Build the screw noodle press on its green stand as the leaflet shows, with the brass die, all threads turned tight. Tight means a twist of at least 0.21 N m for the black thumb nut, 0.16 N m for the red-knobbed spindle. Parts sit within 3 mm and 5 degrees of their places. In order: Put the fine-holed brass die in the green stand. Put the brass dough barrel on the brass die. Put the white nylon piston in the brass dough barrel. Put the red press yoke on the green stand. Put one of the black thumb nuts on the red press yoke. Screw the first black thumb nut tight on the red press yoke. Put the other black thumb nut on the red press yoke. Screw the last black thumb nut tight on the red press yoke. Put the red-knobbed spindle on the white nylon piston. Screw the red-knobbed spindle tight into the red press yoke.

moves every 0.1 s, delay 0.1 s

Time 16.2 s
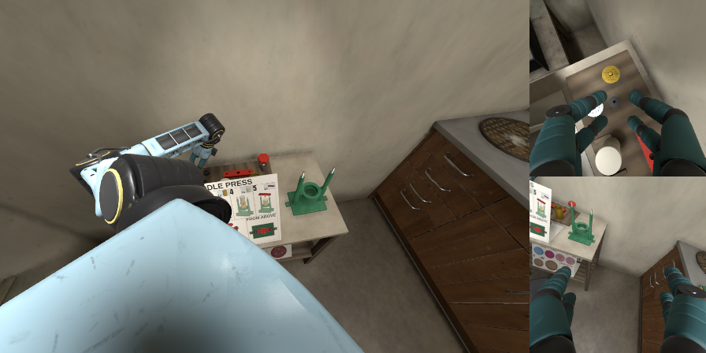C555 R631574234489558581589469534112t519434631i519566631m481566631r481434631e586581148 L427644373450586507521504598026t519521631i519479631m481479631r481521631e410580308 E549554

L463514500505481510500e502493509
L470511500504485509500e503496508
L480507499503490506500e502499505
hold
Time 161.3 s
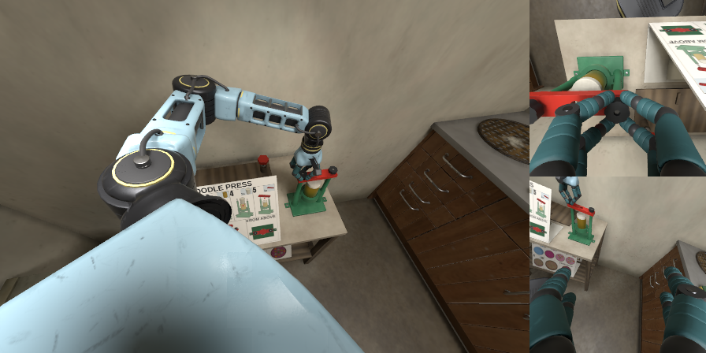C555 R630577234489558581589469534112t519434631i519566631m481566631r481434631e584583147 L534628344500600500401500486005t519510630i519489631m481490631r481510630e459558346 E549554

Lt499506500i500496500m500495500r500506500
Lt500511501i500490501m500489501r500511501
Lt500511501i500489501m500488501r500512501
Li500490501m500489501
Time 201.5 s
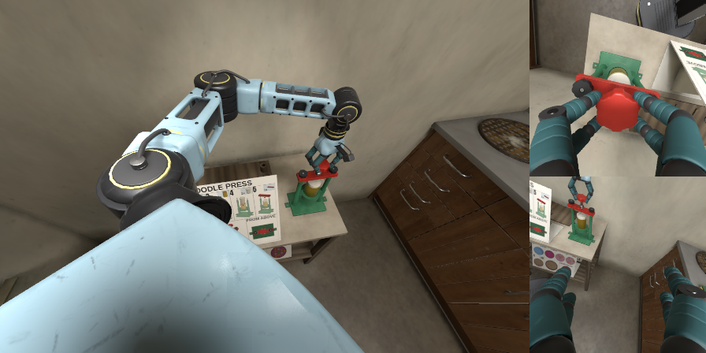C555 R630576234489558581589469534112t519434631i519566631m481566631r481434631e585583148 L549617346500600500403500475036t519526630i519473631m481474630r481526630e472556346 E549554

Li501529488m501528489r501472489
Li501529488m501528489r501472489
Li501529488m501528489r501472489
Lt499482495i501529488m501529489r501472489
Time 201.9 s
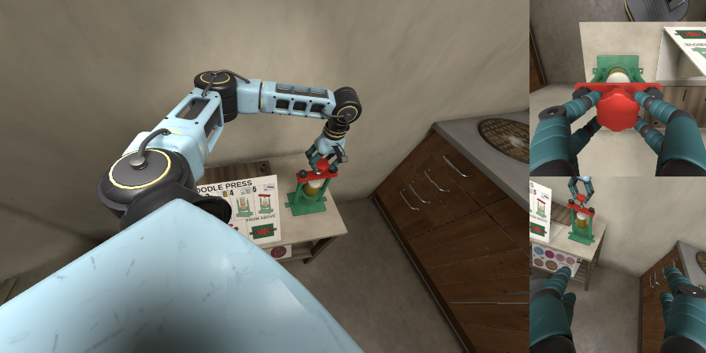C555 R630576234489558581589469534112t519434631i519566631m481566631r481434631e585583148 L549617346500600500401500484038t519527630i519473631m481473631r481527631e472556346 E549554

Lt500491498i501516496m501515496r501485496
Lt500500499i500499500m500499500r500499500
Lt500502500i500498500m500498500r500502500
Lt500504500i500496500m500496500r500504500
Lt500506501i500494500m500494500r500507500
Lt500507501i500493500m500493500r500507500
Li500496500m500495500
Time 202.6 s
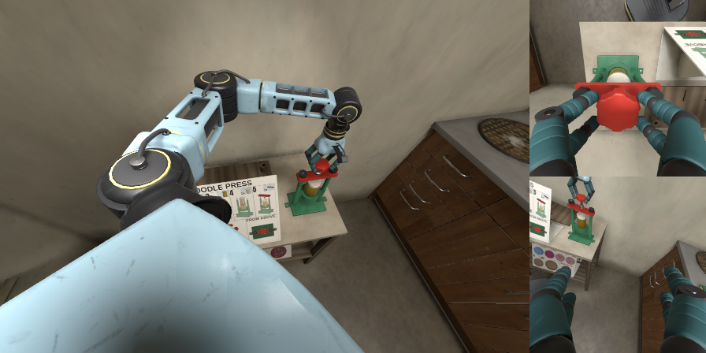C555 R630576234489558581589469534112t519434631i519566631m481566631r481434631e585583148 L549617346500600500401500484050t519533631i519467631m481467631r481533631e472556346 E549554

Lt499502500r500502500
hold
hold
L498500499500478500500
L498500499500455500500
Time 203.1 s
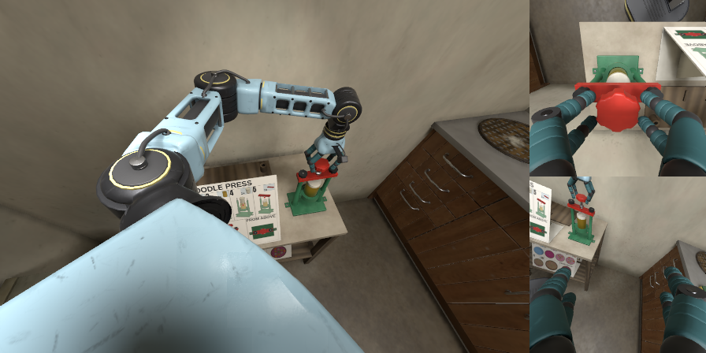C555 R630576234489558581589469534112t519434631i519566631m481566631r481434631e585583148 L549617346500600500402500480054t518535631i519465631m481465631r481535631e472556346 E549554

L499500500500437500500
L499499500500431500500e503500500
L499499500500429500500
L499499500500428500500
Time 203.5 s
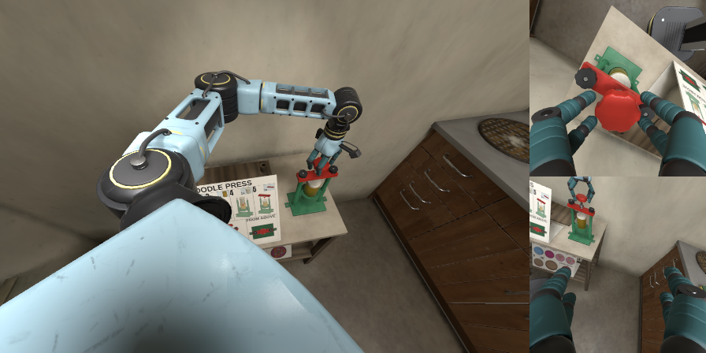C555 R630575234489558581589469534112t519434631i519566631m481566631r481434631e585583148 L549617346500600500441500419054t518535631i519465631m481465631r481535631e472556346 E549554

L498499499500428500500
L498500499500428499500
L498500499500428499500
L499500500500428500500e501499500
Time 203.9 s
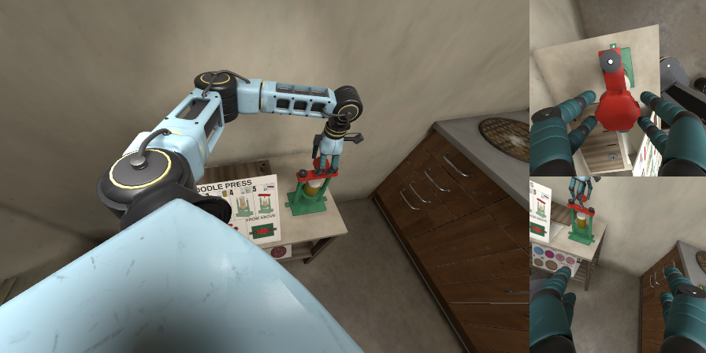C555 R630575234489558581589469534112t519434631i519566631m481566631r481434631e585582148 L548617346500600500519500402054t518535631i519465631m481465631r481535631e472557346 E549554

L499499500500428500500
L499499500500428500500
L499499500500428500500
L498500500500428500500
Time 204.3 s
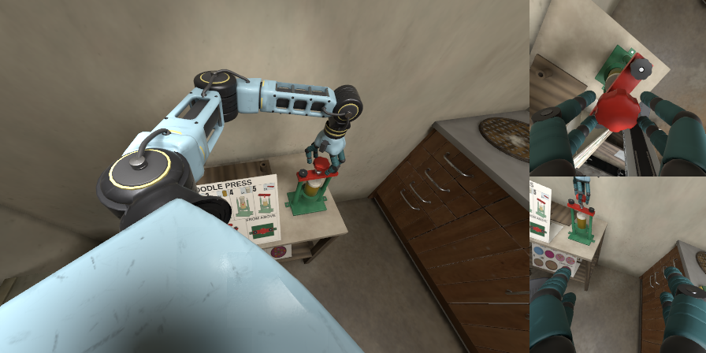C555 R630575234489558581589469534112t519434631i519566631m481566631r481434631e585582148 L549616346500600500584500446054t518535631i519465631m481465631r481535631e472556346 E549554

L498500500500429500500
L498500499500429500500
L499500499500428500500
L499500499500428500500
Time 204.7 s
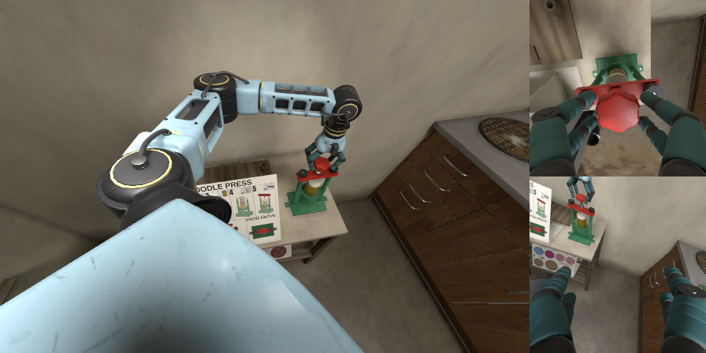C555 R630574234489558581589469534112t519434631i519566631m481566631r481434631e585582148 L548616346500600500597500524054t518535631i519465631m481465631r481535631e472557346 E549554

L499499500500428500500e502499500
L499499500500428500500
L499499500500428500500
L499500500500428500500
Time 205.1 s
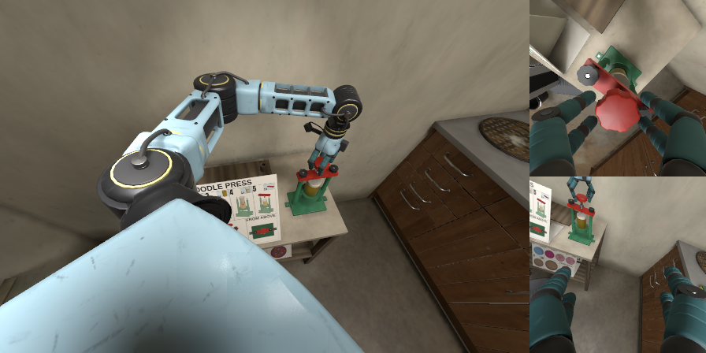C555 R630574234489558581589469534112t519434631i519566631m481566631r481434631e585582148 L549616346501600500549500587054t518535631i519465631m481465631r481535631e471557346 E549554

L498500500500428500500
L498500500500428500500
L498499500499429500500
L499500499499429500500
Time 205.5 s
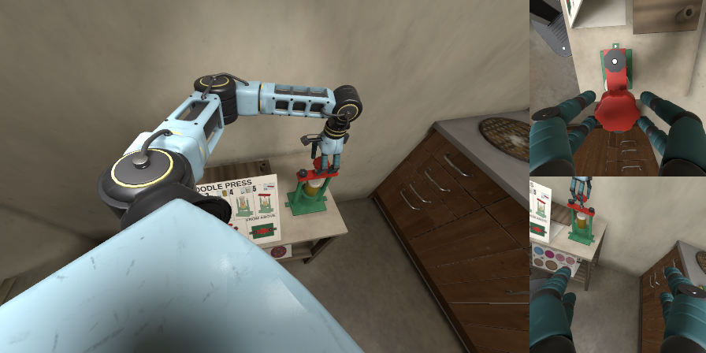C555 R630574234489558581589469534112t519434631i519566631m481566631r481434631e585582148 L548616346500600500470500595054t518535631i519465631m481465631r481535631e471558346 E549554

L499500499500428500500
L499500500500432500500e502499500
L499499500500451500500
L499499500500473500500
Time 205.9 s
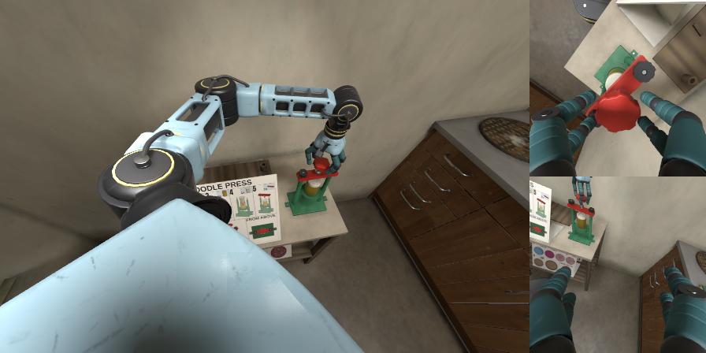C555 R630574234489558581589469534112t519434631i519566631m481566631r481434631e585582148 L549616346500600500413500550054t518535631i519465631m481465631r481535631e472558346 E549554

hold
hold
hold
hold
Lt500489500i500511500m500511500r500489500
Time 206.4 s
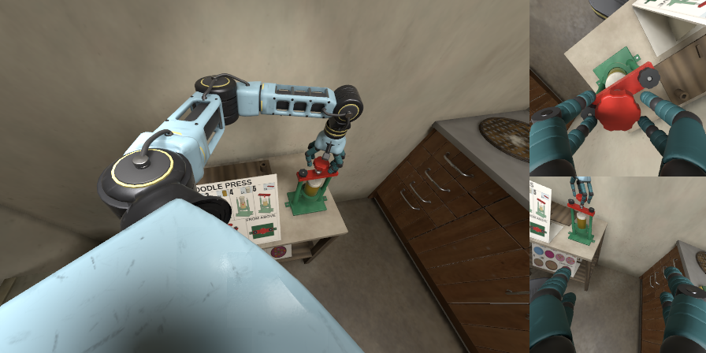C555 R630574234489558581589469534112t519434631i519566631m481566631r481434631e585582148 L549616346500600500409500542054t518535631i519465631m481465631r481535631e472558346 E549554

Lt500494499i500509499m500509499r500491499
L498500500500501500500t500497500i500504500m500503500r500497500
L498500500500502500500t500499500i500501500m500501500r500499500
Lt500489498i500515497m500515497r500485497
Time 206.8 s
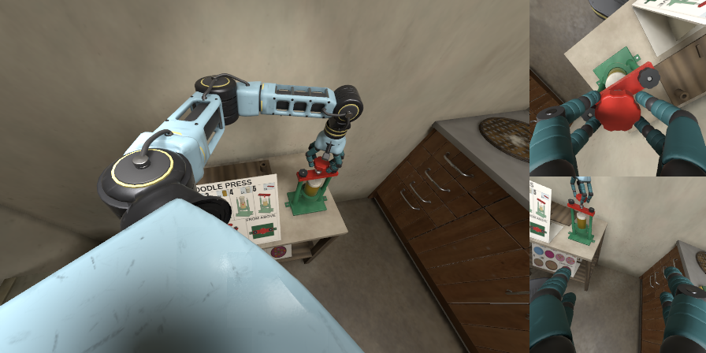C555 R630574234489558581589469534112t519434631i519566631m481566631r481434631e585582148 L549616346500600500409500542043t518530631i519471631m481471630r481529631e472558346 E549554

L498499500500506500500t500480494i500530490m500529490r500470490
L499500500500524499500t500476491i500537483m500536484r500464484
L499500500500545500500t500478492i500535484m500535485r500466485
L499500499500561500500t500479493i500534485m500533486r500468486
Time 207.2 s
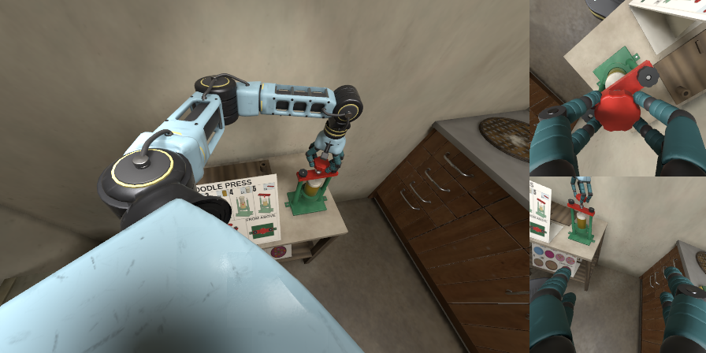C555 R630574234489558581589469534112t519434631i519566631m481566631r481434631e585582148 L549616346500600500416500555036t519526630i519473631m481474630r481526630e472558346 E549554

L499500499500568500500t500480493i500532486m500531487r500469487
L499500499500570500500t500481494i500531487m500531488r500470488
L498500500500571500500m500530488
L498500500500571500500i500531488
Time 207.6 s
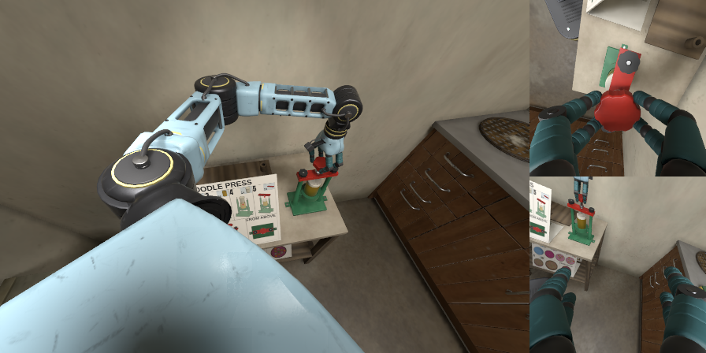C555 R630574234489558581589469534112t519434631i519566631m481566631r481434631e585582148 L549616346500600500477500597036t519526630i519473631m481474630r481526630e472558346 E549554

L498500500500572500500
L498500500500572500500
L498500500500572500500t499482495i500530488m500529489r500471489
L498500500500571500500e503496500
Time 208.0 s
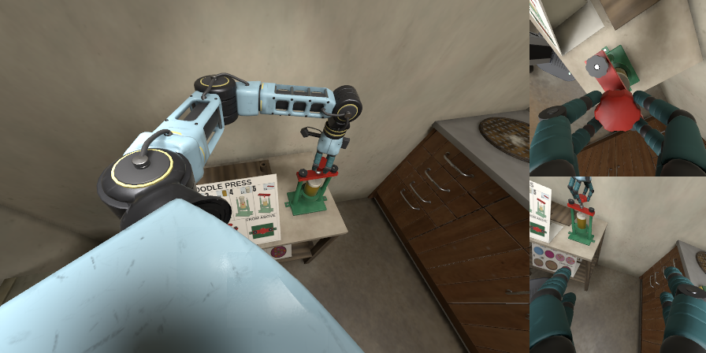C555 R630574234489558581589469534112t519434631i519566631m481566631r481434631e585582148 L549616346500600500554500584036t519526630i519473631m481474630r481526630e472558346 E549554

L498500500500571500500
L498500500500571500500
L498500500500571500500
L498500500500571500500
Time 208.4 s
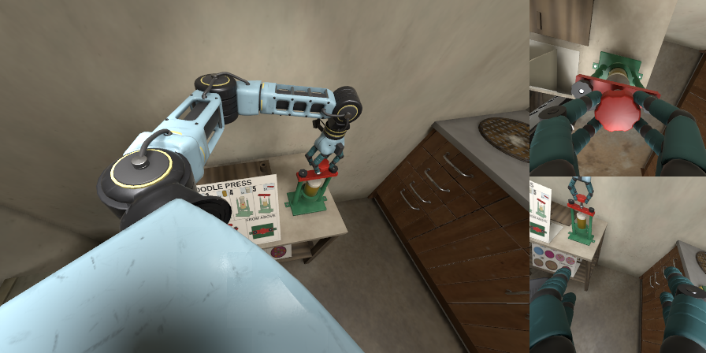C555 R630575234489558581589469534112t519434631i519566631m481566631r481434631e585582148 L548617346500600500598500519037t519526630i519473631m481474630r481526630e472557346 E549554

L498500500500572500500
L498500500500572499500
L498500500500572499500
L499500500500571500500
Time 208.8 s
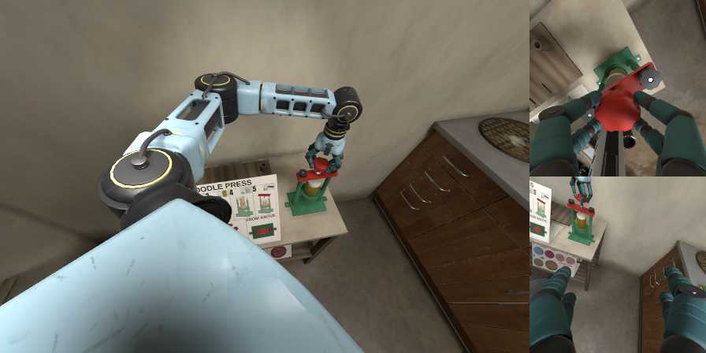C555 R630575234489558581589469534112t519434631i519566631m481566631r481434631e585582148 L548617346500600500581500442037t519526630i519473631m481474630r481526630e472557346 E549554

L499500500500571500500e502497500
L499500500500571500500
L499500500500571500500
L499500500500571500500
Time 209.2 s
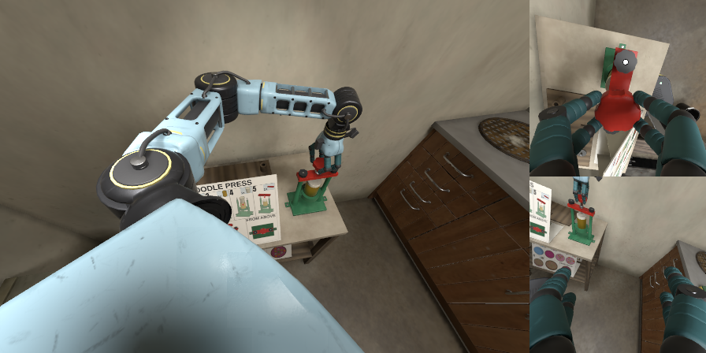C555 R630575234489558581589469534112t519434631i519566631m481566631r481434631e585582148 L549617346500600500514500401037t519526630i519473631m481474630r481526630e472556346 E549554

L499500500500572500500
L499500500500572500500
L499500500500572500500
L499500500500571500500e501497500
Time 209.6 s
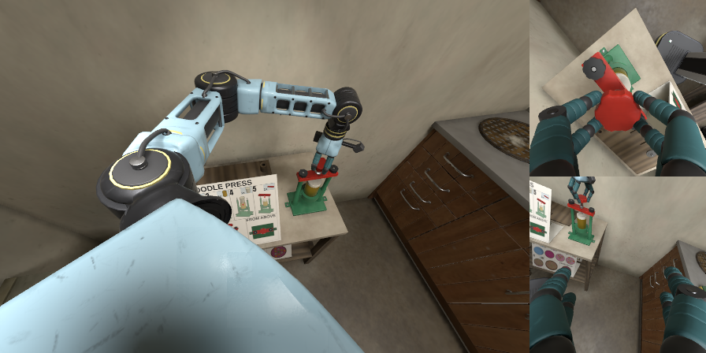C555 R630575234489558581589469534112t519434631i519566631m481566631r481434631e585582148 L549617346500600500438500421037t519526630i519473631m481474630r481526630e472556346 E549554

L499500500500567500500
L499500500500549500500
hold
Li501530488m501529489r501471489
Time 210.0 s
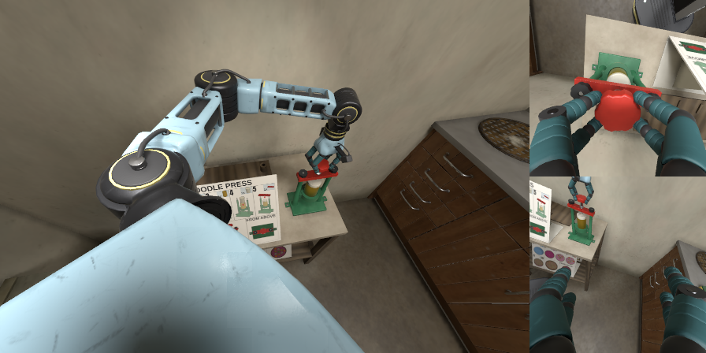C555 R630575234489558581589469534112t519434631i519566631m481566631r481434631e585582148 L549618346500600500402500478037t519526630i519473631m481474630r481526630e472556346 E549554

Li501530488m501529489r501471489
Li501530488m501529489r501471489
Li501530488m501529489r501471489
Lt500491498i501516496m501515496r501485496
Lt500499500i500499500m500499500r500499500
Lt500502500i500498500m500498500r500502500
Lt500504500i500496500m500496500r500504500
Lt500507500i500494500m500494500r500507500
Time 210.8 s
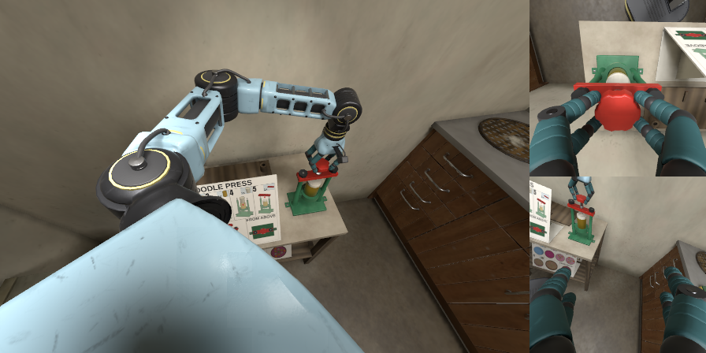C555 R630575234489558581589469534112t519434631i519566631m481566631r481434631e585582148 L549618346500600500401500483041t519528630i519471631m481471630r481528631e472556346 E549554

Lt499507500i500493500m500493500r500507500
L498500499i500496500m500495500r500505500
Lt500501500r500502500
hold
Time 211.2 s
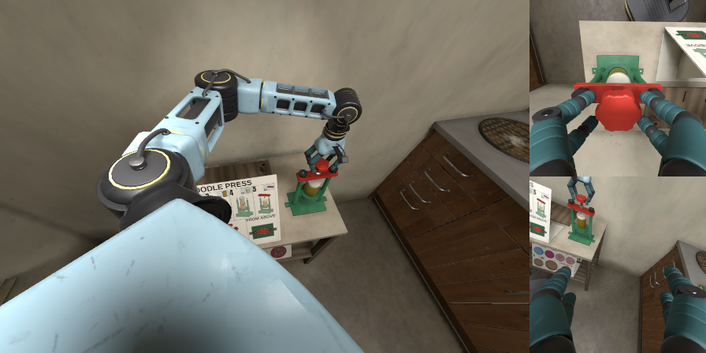C555 R630575234489558581589469534112t519434631i519566631m481566631r481434631e585582148 L549618346500600500401500483054t518535630i519465631m481465630r481535631e472556346 E549554

hold
hold
L499499500500478500500t500500501m500500501
L499499500500455500500
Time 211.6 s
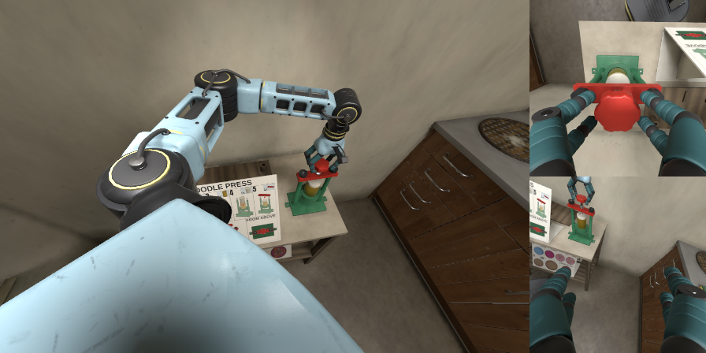C555 R630575234489558581589469534112t519434631i519566631m481566631r481434631e585582148 L549618346500600500402500478054t519535631i519465631m481465631r481535631e472556346 E549554

L499499500500438500500
L499500500500431499500
L498500500500429499500e500500500
L498499500500428499500
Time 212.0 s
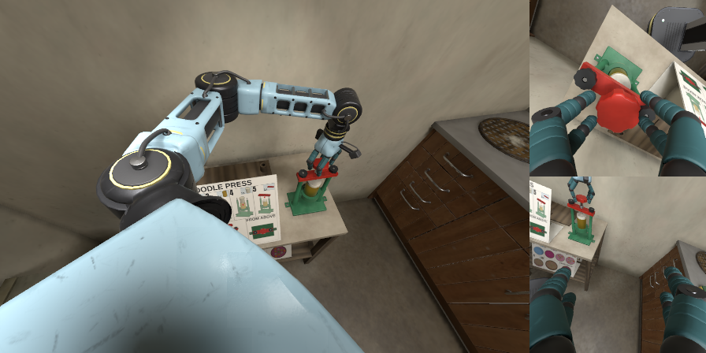C555 R630575234489558581589469534112t519434631i519566631m481566631r481434631e585582148 L549618346500600500442500419054t519535631i519465631m481465631r481535631e472557346 E549554

L498499499500428500500
L499499499500429500500
L499500499500429500500
L499500500500429500500
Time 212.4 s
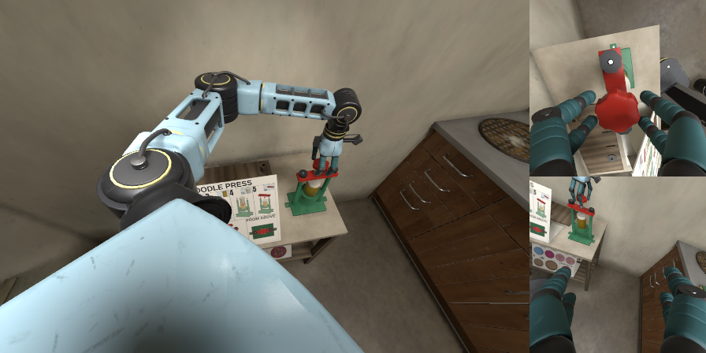C555 R630575234489558581589469534112t519434631i519566631m481566631r481434631e585583148 L549618346500600500519500402054t519535631i519465631m481465631r481535631e472557346 E549554

L498500500500428500500
L498499500500428500500e501500500
L498499500500428500500
L499499500501428500500
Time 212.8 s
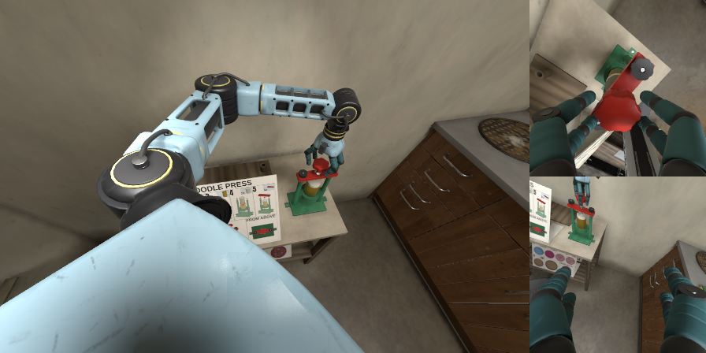C555 R630575234489558581589469534112t519434631i519566631m481566631r481434631e585583148 L548618346500600499584500446054t519535631i519465631m481465631r481535631e472557346 E549554

L499500500500428500500
L499500499500429500500
L499500499500429500500
L499499499500429500500
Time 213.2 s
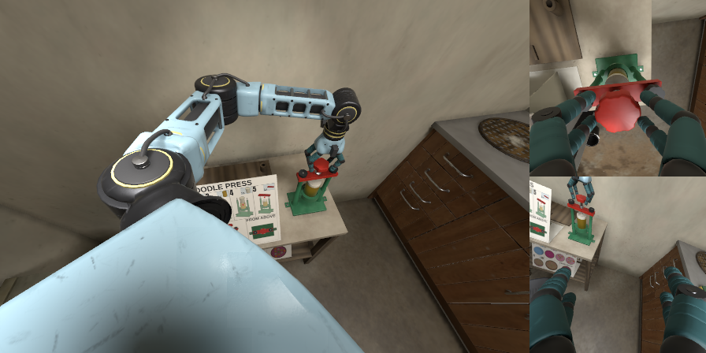C555 R630575234489558581589469534112t519434631i519566631m481566631r481434631e585583148 L549618346500600500597500524054t519535631i519465631m481465631r481535631e472558346 E549554

L499499500500428500500e502500500
L498500500500428500500
L498500500500428500500
L499500499500428500500
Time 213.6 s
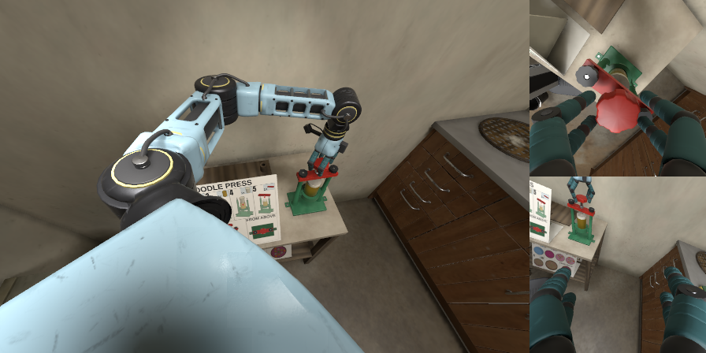C555 R630575234489558581589469534112t519434631i519566631m481566631r481434631e585582148 L548617346500600500549500587054t519535631i519465631m481465631r481535631e472558346 E549554

L499499500500428500500
L499500500500428500500
L498500500500429500500
L499499500500429500500e501499500
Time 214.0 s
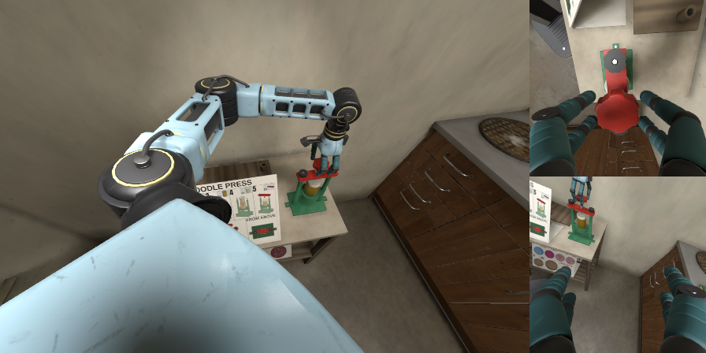C555 R630575234489558581589469534112t519434631i519566631m481566631r481434631e585582148 L549617346500600500470500595054t519535631i519465631m481465631r481535631e472559346 E549554

L499499499500429500500
L499499500500432500500
L499499500500451500500
L498500500500472499500
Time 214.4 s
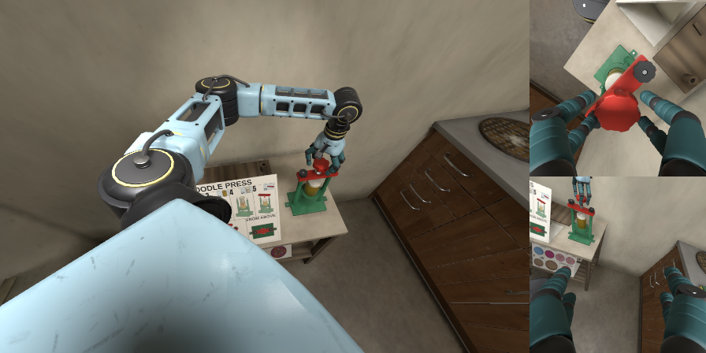C555 R630574234489558581589469534112t519434631i519566631m481566631r481434631e585582148 L549617346499600500413499550054t519535631i519465631m481465631r481535631e472559346 E549554

hold
hold
hold
hold
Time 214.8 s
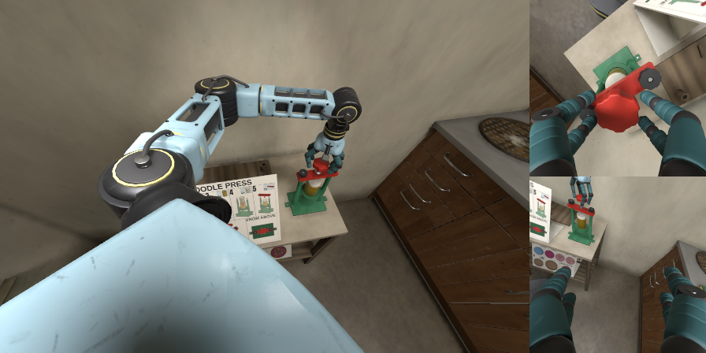C555 R630574234489558581589469534112t519434631i519566631m481566631r481434631e585582148 L549617346500600500409500541054t519535631i519465631m481465631r481535631e471559346 E549554

L499499500500501500500t500489500i500511501m500511500r500489501
Lt500494499i500509499m500509498r500491499
L499499499500502500500t500496500i500504500m500504500r500496500
L499500499500502500500t500498499i500503499m500503499r500497499
L498500499500502500500t500487497i500518496m500517496r500483496
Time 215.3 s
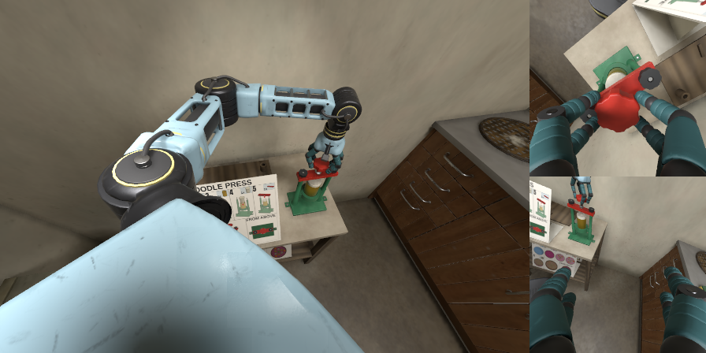C555 R630574234489558581589469534112t519434631i519566631m481566631r481434631e585582148 L549617346500600500409500542042t519529631i519471631m481471631r481529631e471559346 E549554

L498500500500505500500t500478493i500531489m500531489r500469489
L499499500500523500500t499475491i500537484m500537484r500463484
L499500500500544500500t499478492i500535485m500534485r500466485
L499500500500560500500t499480493i500532487m500532487r500469487
